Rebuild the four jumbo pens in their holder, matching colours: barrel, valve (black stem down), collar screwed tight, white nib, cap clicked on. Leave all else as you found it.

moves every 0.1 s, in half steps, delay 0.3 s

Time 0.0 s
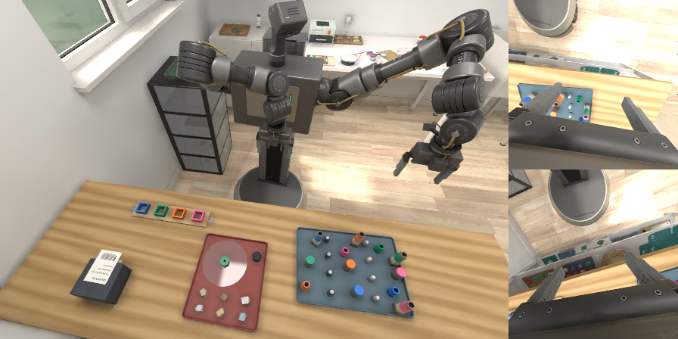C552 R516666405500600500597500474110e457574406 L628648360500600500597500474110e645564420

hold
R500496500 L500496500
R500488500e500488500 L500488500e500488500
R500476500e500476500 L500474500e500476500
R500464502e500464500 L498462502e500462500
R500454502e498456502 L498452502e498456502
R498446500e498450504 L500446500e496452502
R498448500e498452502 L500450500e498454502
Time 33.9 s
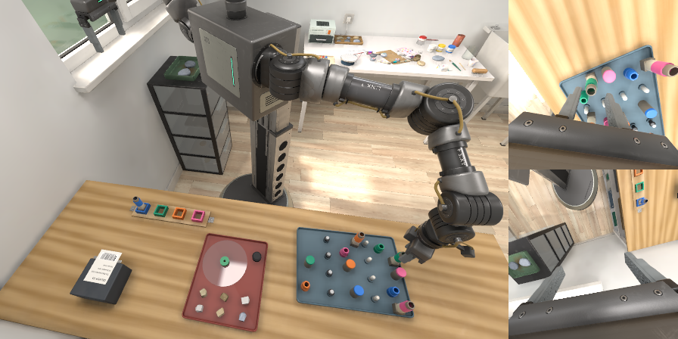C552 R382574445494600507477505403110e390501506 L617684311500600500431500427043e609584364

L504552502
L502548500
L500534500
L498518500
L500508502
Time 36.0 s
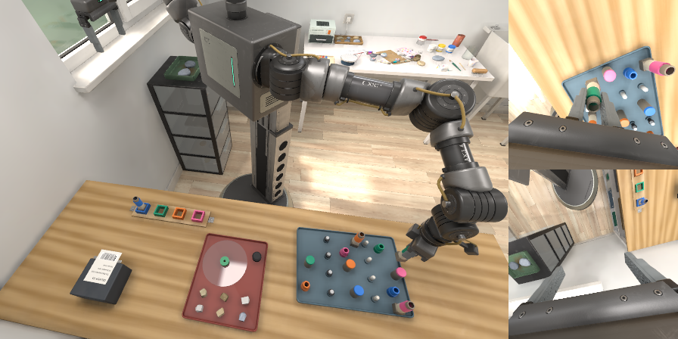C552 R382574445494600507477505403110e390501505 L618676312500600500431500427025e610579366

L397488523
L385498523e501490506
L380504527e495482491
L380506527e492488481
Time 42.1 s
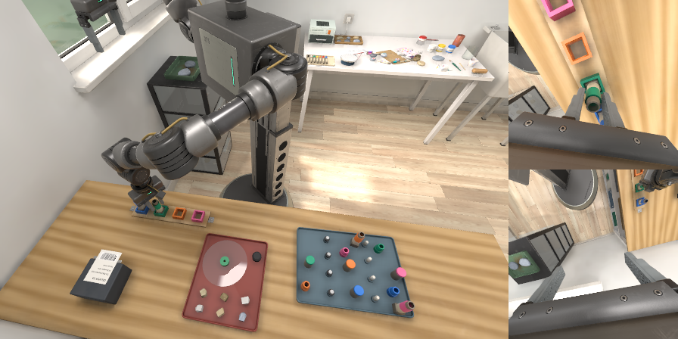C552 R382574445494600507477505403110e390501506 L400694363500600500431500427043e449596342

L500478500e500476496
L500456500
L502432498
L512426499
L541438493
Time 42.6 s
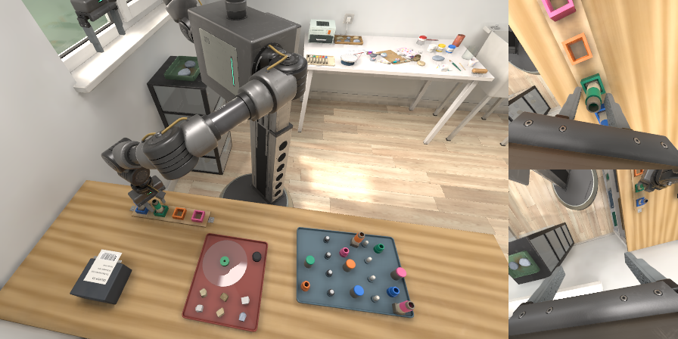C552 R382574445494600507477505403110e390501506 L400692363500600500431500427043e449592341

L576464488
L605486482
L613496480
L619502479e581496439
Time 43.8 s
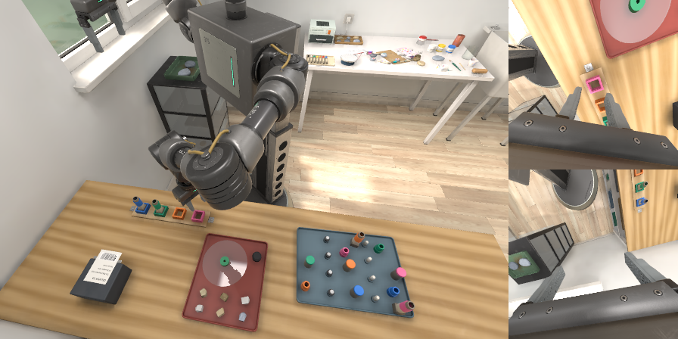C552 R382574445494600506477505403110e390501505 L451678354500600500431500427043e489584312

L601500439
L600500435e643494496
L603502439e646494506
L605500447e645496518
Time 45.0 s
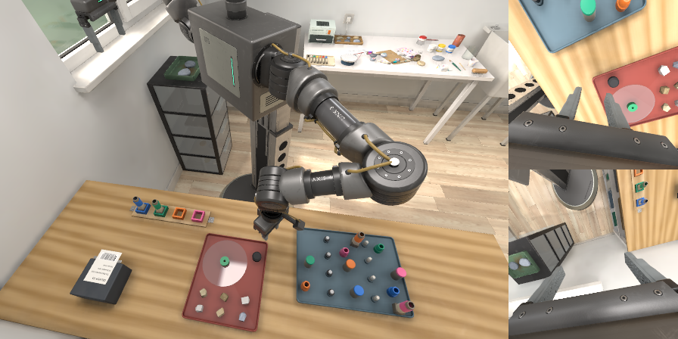C552 R382574445494600507477505403110e389501505 L515679327500600500431500427043e573585321

L616500527e597486607
L613500531e583476608
L615500531
L615500519
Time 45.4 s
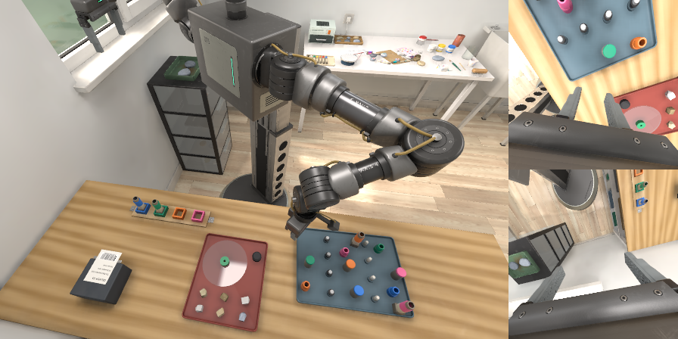C552 R382574445494600507477505403110e389501505 L539679329500600500431500427043e595585341

L614500503
L616500489e538490591
L615502483
L601506483
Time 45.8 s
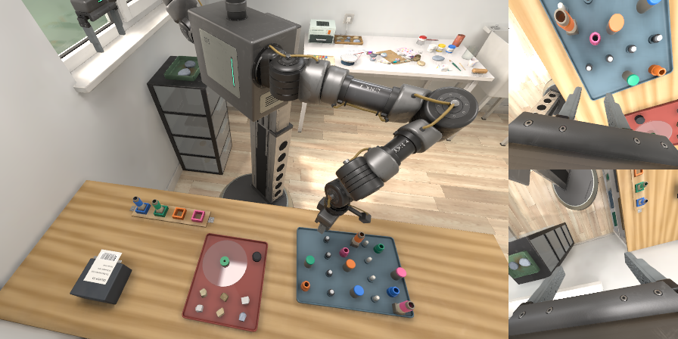C552 R382574445494600506477505403110e390501505 L562679333500600500431500427043e609580363

L582510487
L553518492
L529524495
L508520497
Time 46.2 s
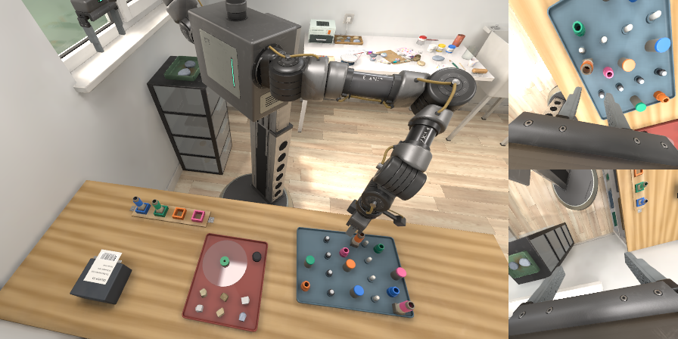C552 R382574445494600506477505403110e390501505 L584679330500600500431500427043e612579374

L502512500
L498504500
hold
hold
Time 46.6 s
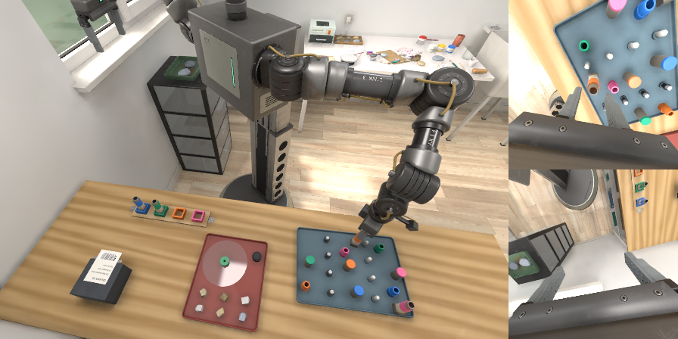C552 R382574445494600507477505403110e390501505 L589683329500600500431500427043e612580374

hold
Re500498500 L500520500e500518500
L500540500
L500552498
L500548498
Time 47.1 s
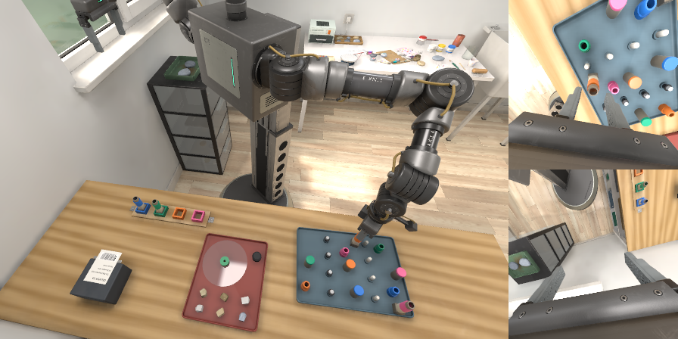C552 R382574445494600507477505403110e390501505 L589684329500600500431500427043e612581374

L500534500
L500518502
L500506502
hold
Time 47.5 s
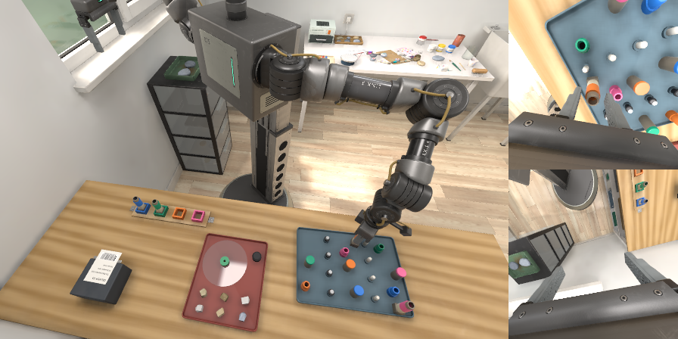C552 R382574445494600507477505403110e390501506 L589694329500600500431500427043e612586371

hold
L500500500500500500460
L500500500500498500460
L500500500500498500460
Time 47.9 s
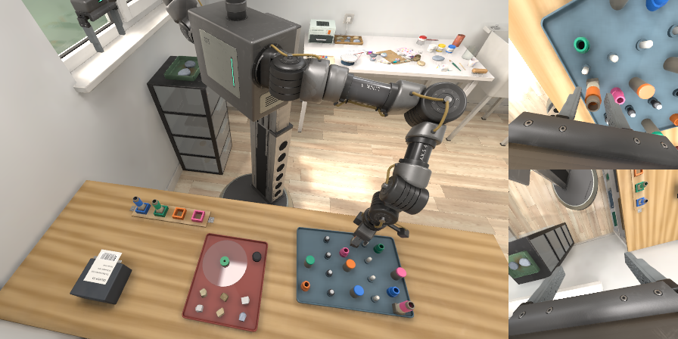C552 R382574445494600506477505403110e390501505 L589695329500600500431500427043e611587371

L500500500500500500465
hold
hold
hold
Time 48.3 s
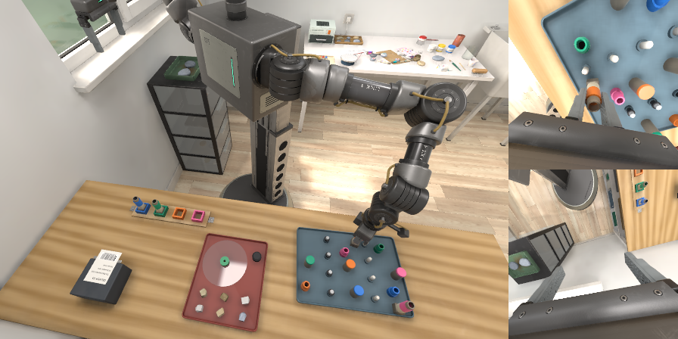C552 R382574445494600507477505403110e390501505 L589695329500600500432500427025e611587371

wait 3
L500478500
L500452500
Re500498500 L500418502e507458525
L500398502e509450531
L498392502
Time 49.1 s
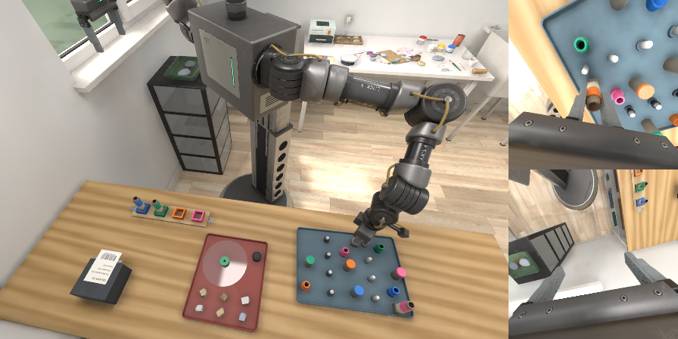C552 R382574445494600507477505403110e390501505 L589693329500600500432500427025e612584372

L490404503
L459434505500498500500
L424464512e487466470
L396490515500496500500e482480446
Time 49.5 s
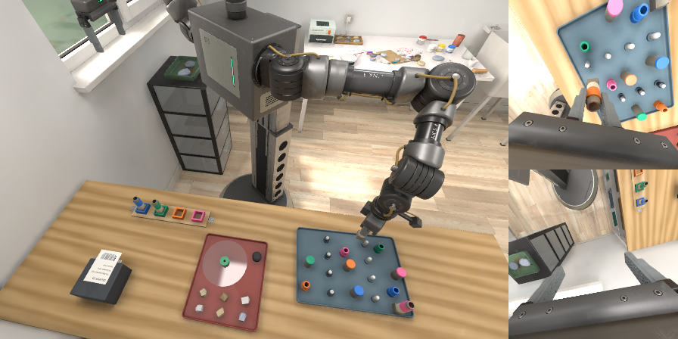C552 R382574445494600507477505403110e390501505 L589673329500600500432500427025e613574377

L383504517
L378508511500496502500
L379508501502496502500
L381506485502494500500
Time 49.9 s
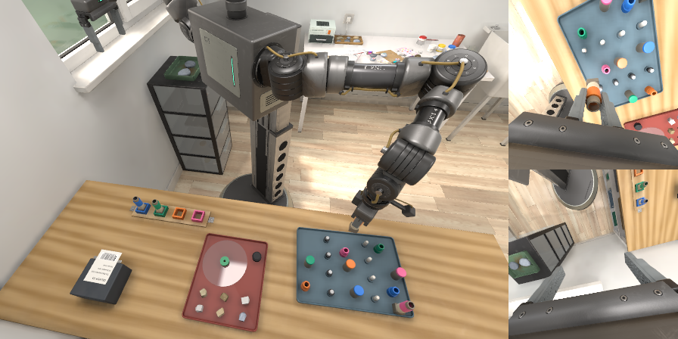C552 R382574445494600507477505403110e390501505 L573667332501600500433500426025e610570368

L382508473500494500500e429522377
L381508469
L380508473500496502500
L379506480500496500500
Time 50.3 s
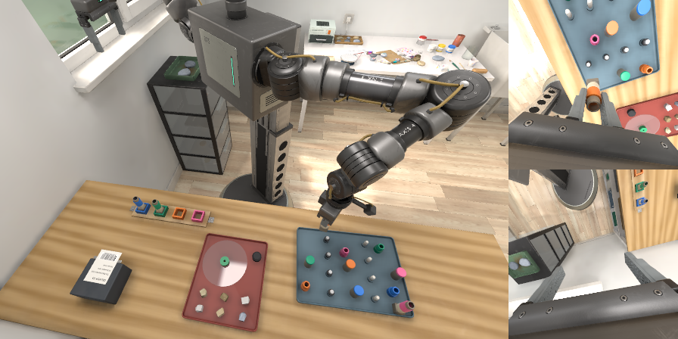C552 R382574445494600506477505403110e390501506 L549668331500600500435500424025e598574346

L381506489500494500500
L379508501
L380510511500496500500
L379512521500496500500e367528429
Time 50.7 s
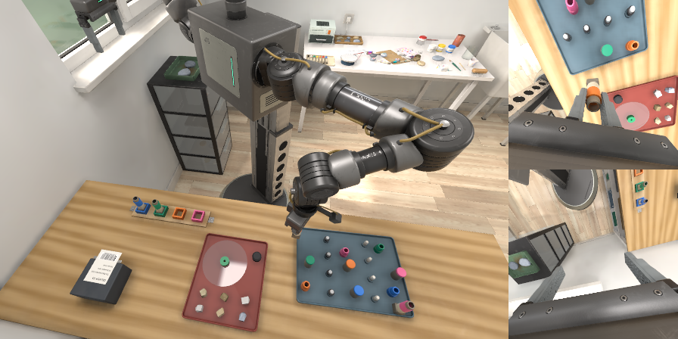C552 R382574445494600507477505403110e390501506 L525670327500600500438500422025e579582325

L382512529500494500500e358512440
L385508537e351492449
L390510550500496500500e345486461
L393512556500496502500e340474474
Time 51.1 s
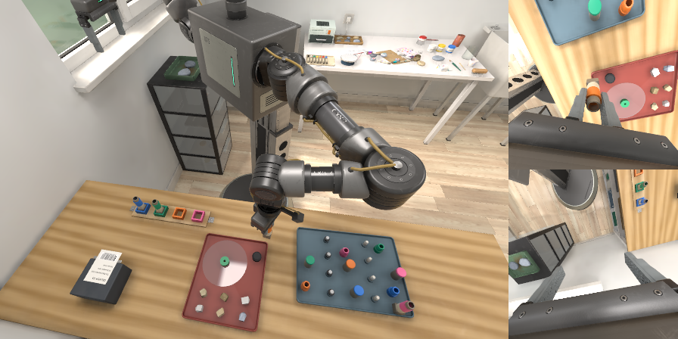C552 R382574445494600507477505403110e390501505 L501672330500600500440500420025e552588311

L396512563500496502500e334466488
L400514567500496500500e335474500
L402514568502496500500e347490515
L395514555502496500500
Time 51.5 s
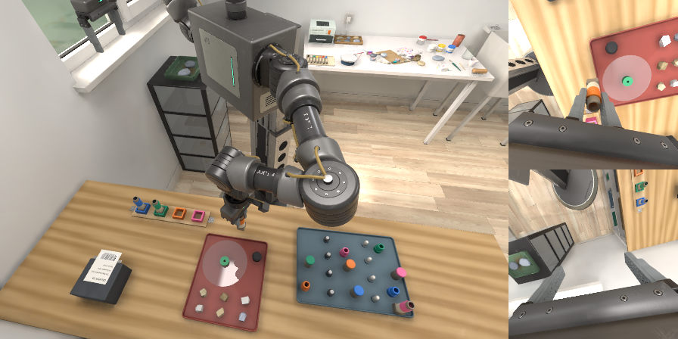C552 R382574445494600507477505403110e390501505 L479674340500600500443500418025e520584306

L387514540500494500500
L384512527
L383512523500496502500
L381514521502496502500
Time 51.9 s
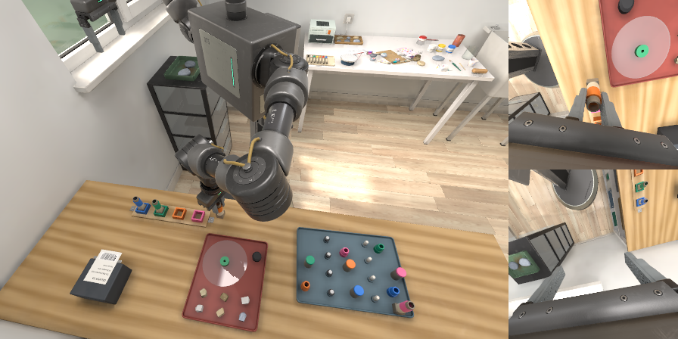C552 R382574445494600507477505403110e390501505 L459677352500600500445500416025e491584311

L383514521500496502500
L395516518500496502500e418508549
L414520515
L445526508
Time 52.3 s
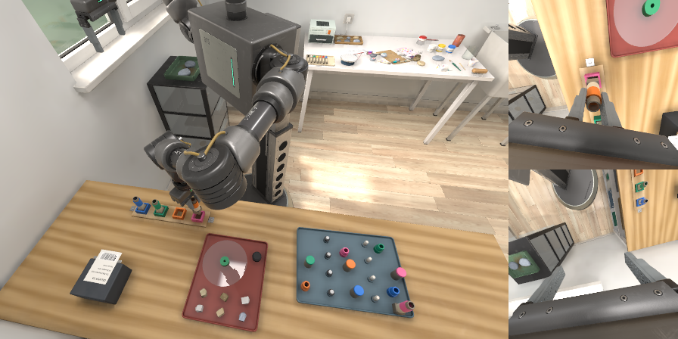C552 R382574445494600507477505403110e390501505 L436680357500600500448501415025e473586320

L471526505
L492520501
L498512498
L500506500
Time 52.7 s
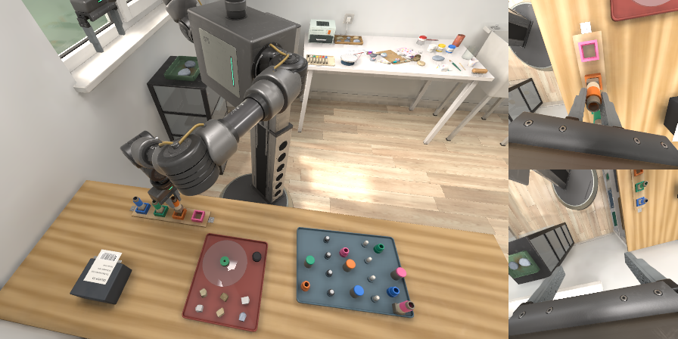C552 R382574446494600506477505403110e390501506 L420685360500600500449500414025e463589327

L500502500
hold
hold
hold
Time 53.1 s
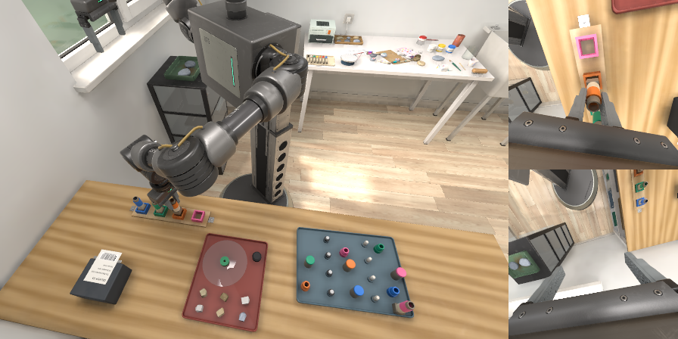C552 R382574445494600507477505403110e390501505 L419687360500600500449500414025e463591327

L500512500500496500500
L500524500500494500500
L502532502500494498500
L502530500
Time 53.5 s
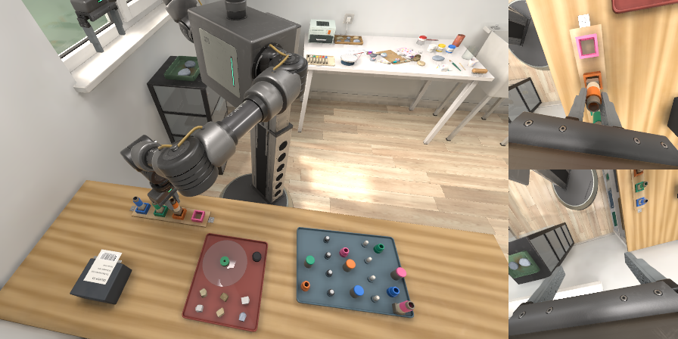C552 R382574445494600507477505403110e390501505 L419688360499600500450500414025e463591327

L500524500
L500514500
hold
hold
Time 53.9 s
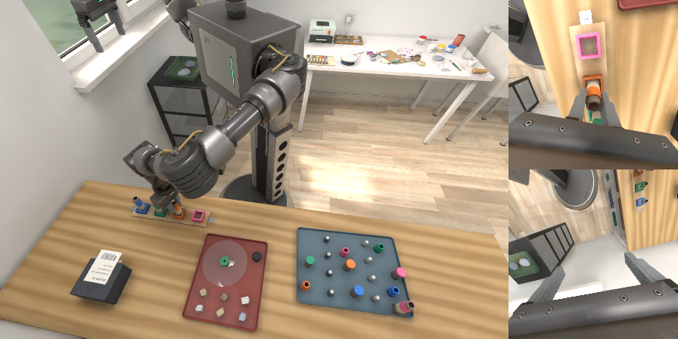C552 R382574445494600507477505403110e390501505 L419694360500600500452500412025e462595328

L500502500
hold
hold
L500502500500500500518
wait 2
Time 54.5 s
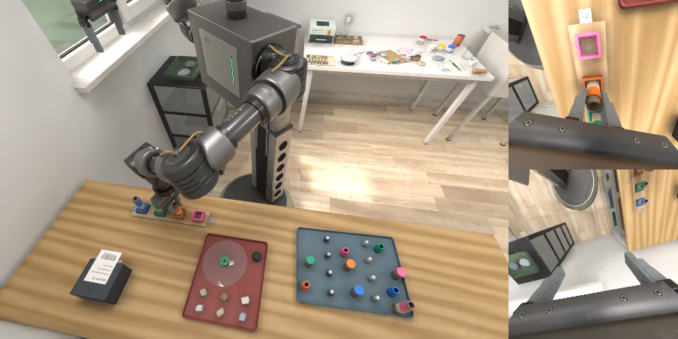C552 R382574445494600506477505403110e390501506 L419694360500600500452500412025e462596328

hold
hold
hold
hold
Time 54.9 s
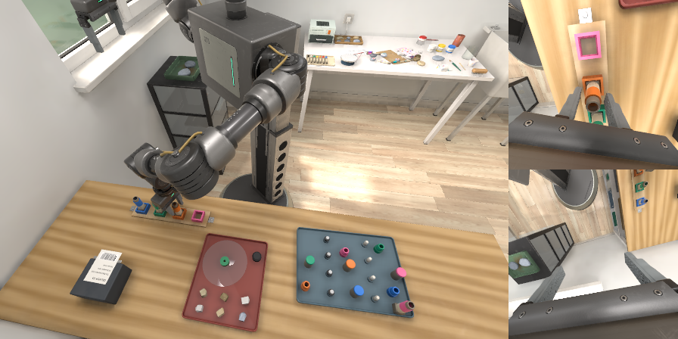C552 R382574445494600507477505403110e390501506 L419694360500600500452500412043e462596328

hold
L500480500
L502458500
L502434498
L508428497
L534440488e531454473
L563462473e555468460
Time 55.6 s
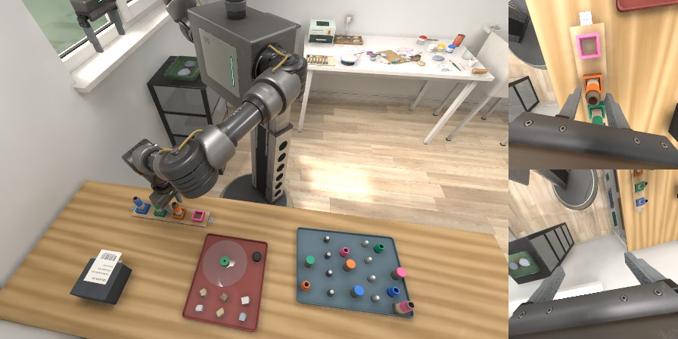C552 R382574445494600507477505403110e390501505 L420687360500600500452500412043e463591327

L591482460e578482450
L604494455e592490448
L610500454e600492451
L610502456
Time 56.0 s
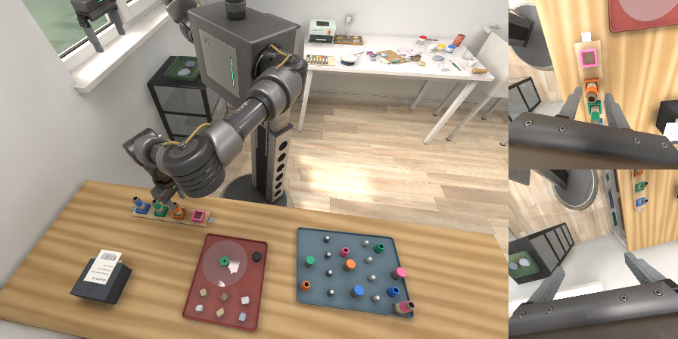C552 R382574446494600506477505403110e390501506 L430678355500600500452500412043e473585320

L608498456
L608500456
L608500454
L610502452
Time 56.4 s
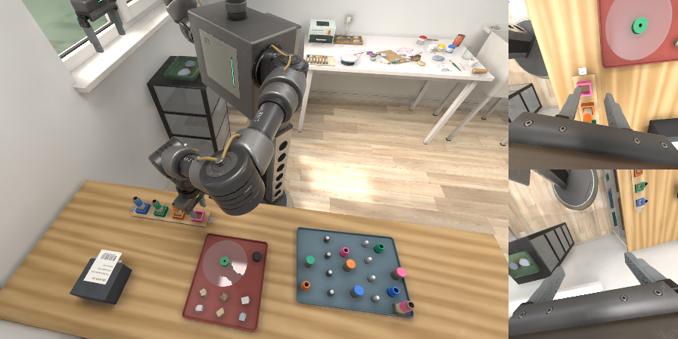C552 R382574445494600507477505403110e390501506 L452678346500600500452500412043e494584310

L608502454e628498492
L608500456e633492499
L608498456
L608500454
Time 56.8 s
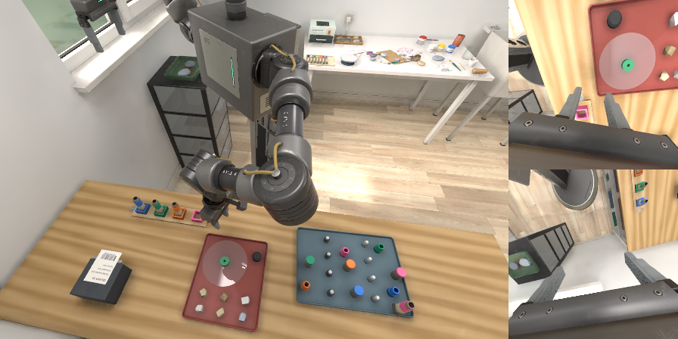C552 R382574445494600507477505403110e390501506 L473679336500600500452500412043e519584306

L608502456
L608500454
L608500454
L608500454
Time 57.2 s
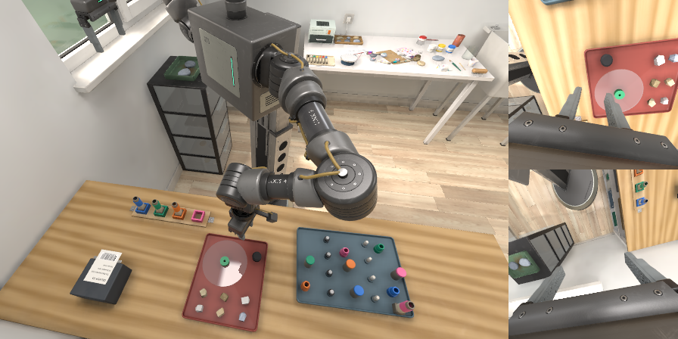C552 R382574445494600506477505403110e390501506 L495679326500600500452500412043e547584309

L608500456
L608500456
L610500454
L610500454e577510567
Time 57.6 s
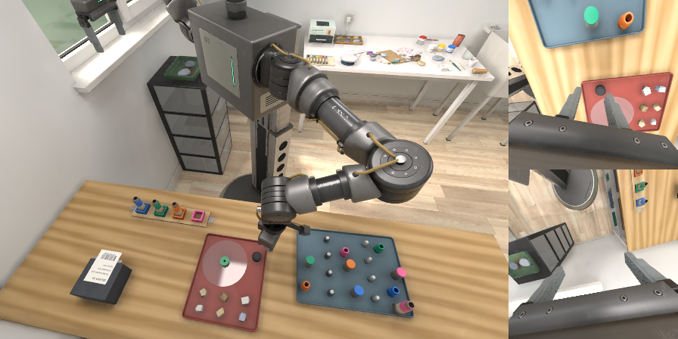C552 R382574445494600507477505403110e390501506 L516679317500600500452500412043e571584320

L608500454
L606502453
L608500456
L610500454
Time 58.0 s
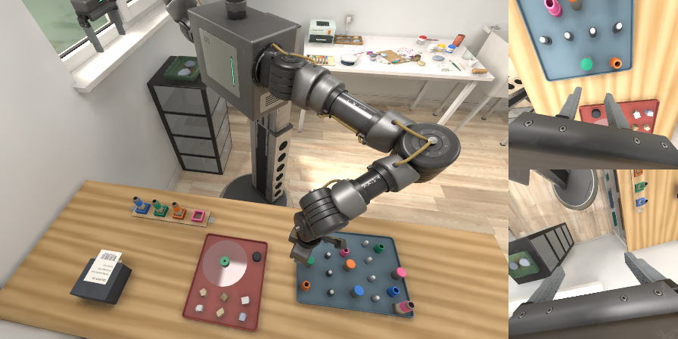C552 R382574445494600507477505403110e390501506 L538679307500600500452500412043e587586332

L608500454
L606500453
L606500453
L606500453
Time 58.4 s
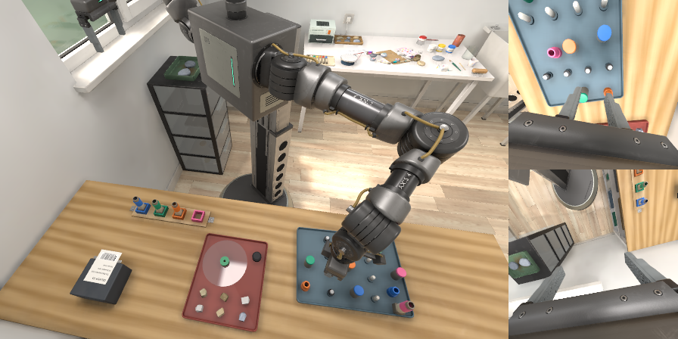C552 R382574445494600506477505403110e390501506 L559679298500600500452500412043e594586340

L606500453
L608500454
L608500454
L604502453500500500500
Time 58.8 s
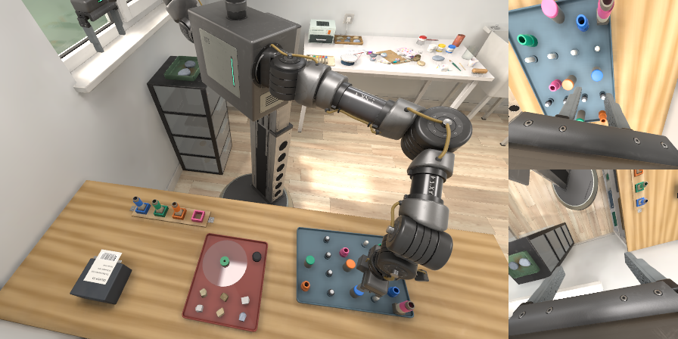C552 R382574445494600506477505403110e390501506 L581679288500600500452500412043e595584341

L591508460
L574514466
L549518477498500498500
L526520487
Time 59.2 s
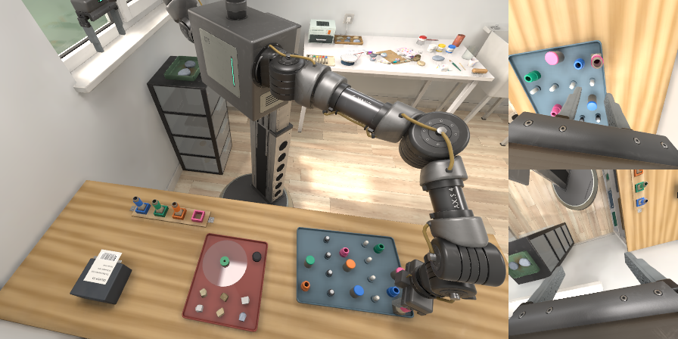C552 R382574445494600506477505403110e390501506 L601679279499600501452500412043e589584334

L508518497
L502512500
hold
L498502500
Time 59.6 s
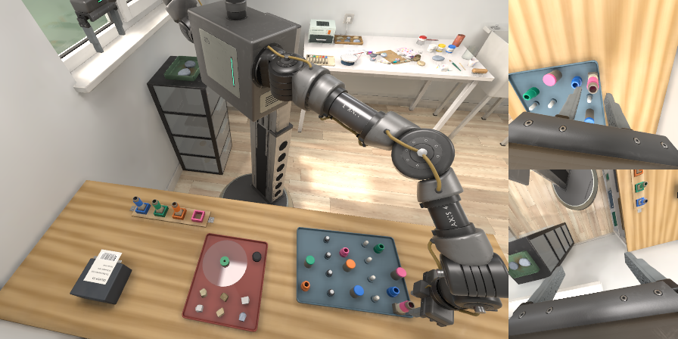C552 R382574445494600507477505403110e390501506 L608683276500600500452500412043e583586329

hold
hold
hold
L502520500
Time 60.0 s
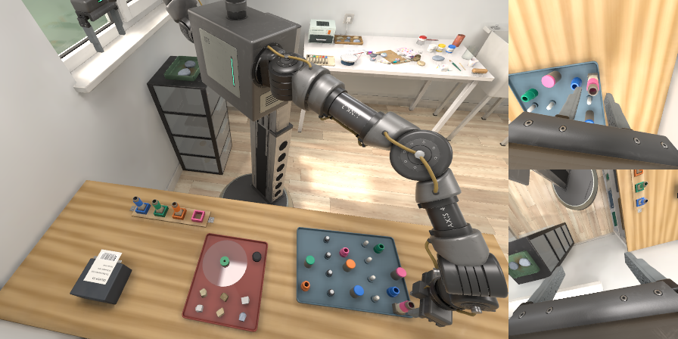C552 R382574445494600507477505403110e390501506 L608684276500600500452500412043e583586329

L504540500
L502550500
L500548500
L498536500
L500520502
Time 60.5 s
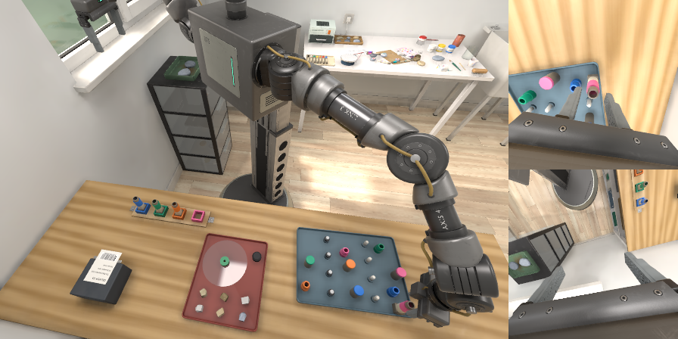C552 R382574445494600506477505403110e390501506 L608689276500600500452500412043e581588327

hold
hold
hold
L500500500500500500460
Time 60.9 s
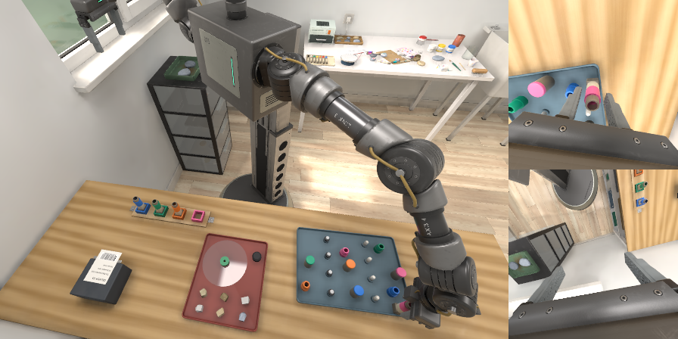C552 R382574445494600507477505403110e390501506 L608695276500600500452500412043e579589325

L500500500500500500460
L500500500500500500460
L500498500500500500464
hold
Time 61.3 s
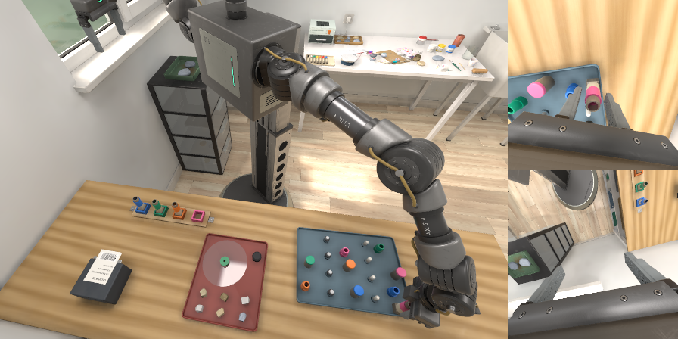C552 R382574445494600507477505403110e390501506 L608695276500600500452500412036e579589326

hold
L500500500
hold
hold
hold
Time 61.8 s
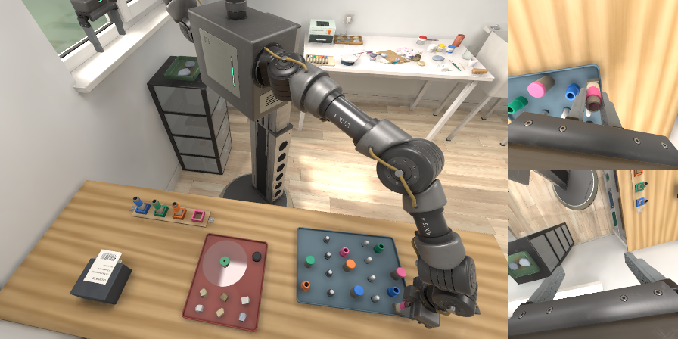C552 R382574445494600507477505403110e390501505 L608695276500600500452500412025e579589325

L500478500
L500454498
L500426500
L496414504e526470523
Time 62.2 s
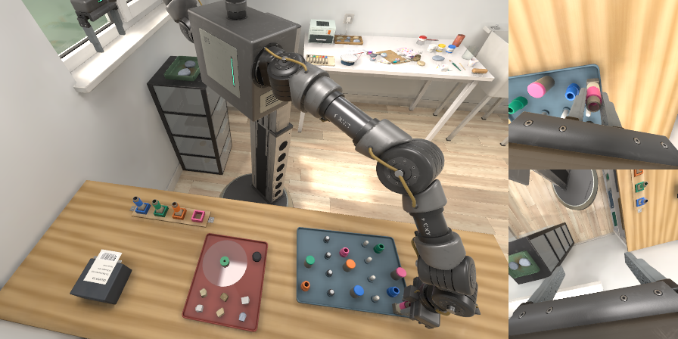C552 R382574445494600507477505403110e390501506 L608694276500600500452500412025e579589326

L474426515e537466530
L449450526e546466541
L417474537e550478554
L400488545
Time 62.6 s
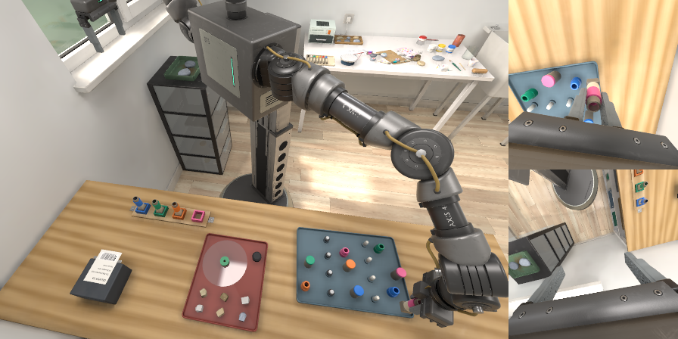C552 R382574445494600507477505403110e390501505 L607680277500600500452500412025e585584330

L390498550
L388502552
L386506552500498502500
L388506552e507506507
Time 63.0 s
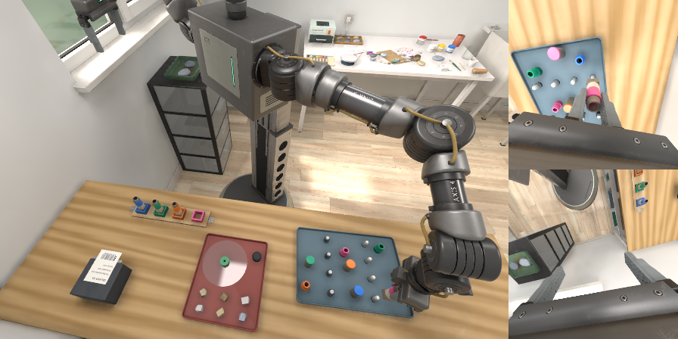C552 R382574445494600507477505403110e390501505 L589676285501600500452500412025e594580340

L388506552e498512498
L388504552
L388504552502498500500
L388504552
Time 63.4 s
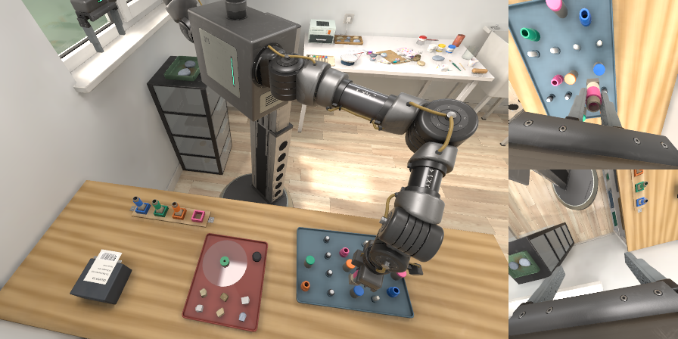C552 R382574445494600507477505403110e390501505 L567677296500600499453499412025e596581342

L388504552
L388504552
L388504552
L390504550
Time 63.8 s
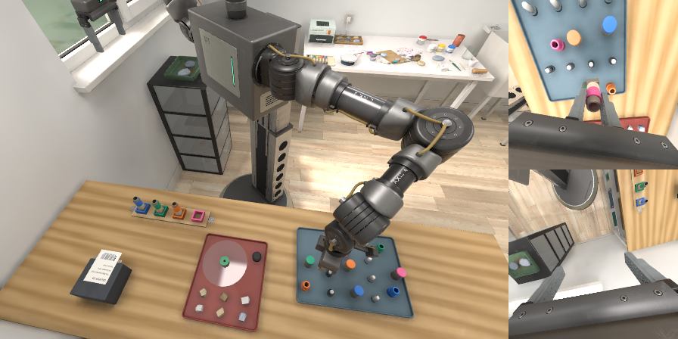C552 R382574445494600507477505403110e390501505 L545678306501600499453500412025e590582336

L390504550
L390504552502498500500
L388504552e395512432
L390504550500498500500
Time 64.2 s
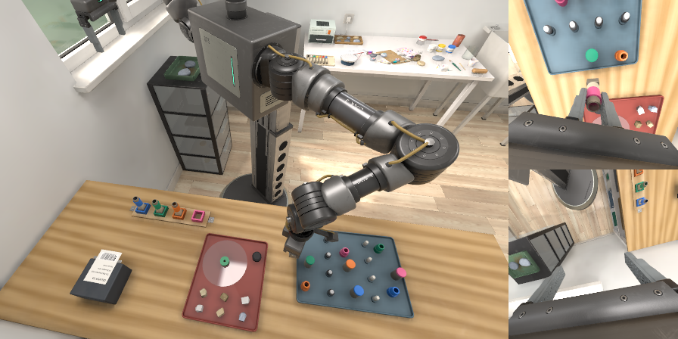C552 R382574445494600507477505403110e390501505 L523679317500600500453500412025e577584324

L390502548
L390504552
L388504552
L390504552e356500470
